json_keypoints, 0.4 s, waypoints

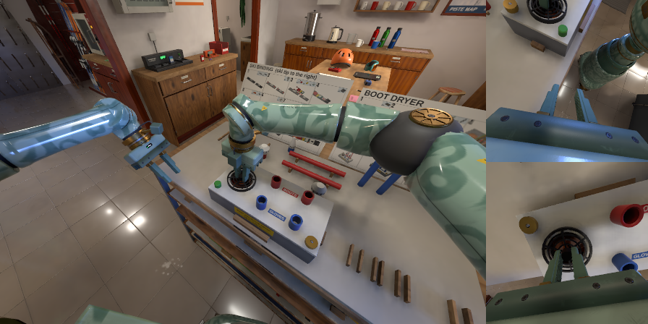R 492 78 104, 0 1 -100, -43 -90 -1, 18. L 452 294 112, -12 -53 -84, -98 21 0, 32. Base. Camera 156 14 493, 71 12 -70, 17 -98 0
{"right": {"points": [491.5, 76.0, 224.3, 500.1, 95.0, 104.6, 483.5, 60.3, 104.0]}, "left": {"points": [465.4, 358.2, 212.2, 426.4, 299.8, 111.6, 476.7, 288.9, 111.5]}, "base": [0.0, 0.0, 0.000]}

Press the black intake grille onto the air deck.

{"right": {"points": [491.9, 76.2, 225.2, 495.8, 86.8, 105.3, 487.2, 68.5, 105.2]}, "left": {"points": [465.6, 358.2, 212.2, 426.5, 299.7, 111.6, 476.9, 288.8, 111.5]}, "base": [0.0, -0.1, 0.000]}
